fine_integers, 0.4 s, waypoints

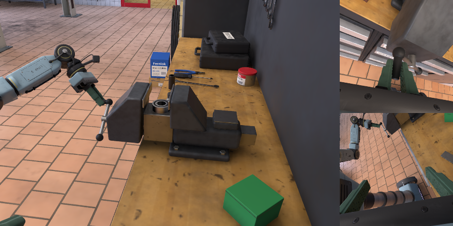R 374 -72 1276, -15 75 -64, 91 -14 -38, 110. L 224 630 979, 68 -26 -68, 0 -93 36, 16. Camera 572 -204 1449, -10 86 -51, 99 13 2
37413,-7233,127639,-18765,-13506,-4462,11000,22379,62989,97941,25975,1884,10268,1573

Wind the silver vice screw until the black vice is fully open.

37437,-7231,127651,-18765,-13508,-4452,11000,22138,61406,88320,26101,1923,10232,1067
